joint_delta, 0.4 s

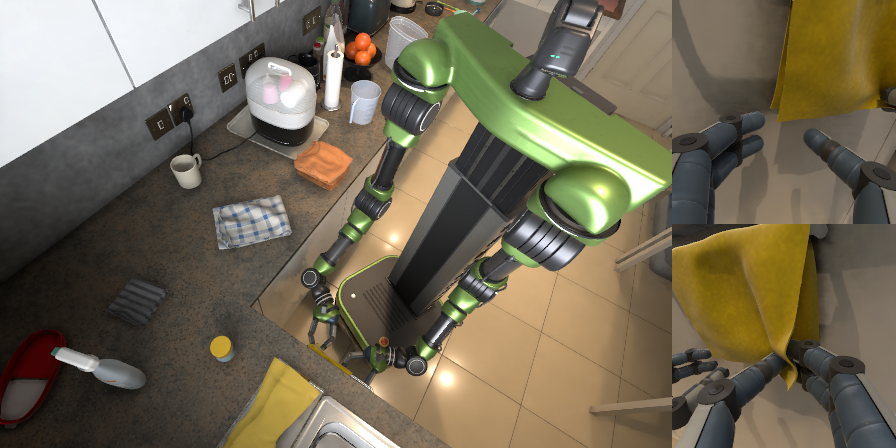R joints -16 2 61 96 -71 -22, 513 83 769, 69 72 -10, 72 -70 -4, 0, tips 0 -4 145, 12 3 147, -12 5 147. L joints 18 -16 69 109 -65 -38, 475 200 730, 100 -2 -6, -2 -100 3, 34, tips 0 26 145, 12 -25 147, -12 -25 147. Torso joints 606. Base. Camera 678 267 1903, -35 -42 -84, -84 53 9

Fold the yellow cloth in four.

R514461570463478567500t500528481i500477487m500475485 L500500500500500500499t500500500i500500501m500500499
